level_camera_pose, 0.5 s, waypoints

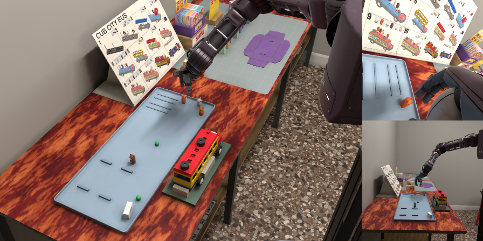R 22 877 1178, 0 100 0, -29 0 96, 31, tips 12 18 104, 20 61 105, 5 61 105, -8 34 55, -18 32 50. Base. Camera 987, 0 66 75, 100 0 0
R505719544500600500471500596031t500500500i500500500m500500500r500500500l500500500 B500500500

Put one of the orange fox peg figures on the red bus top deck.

R504731556500600500488500599032t500499500m500501501
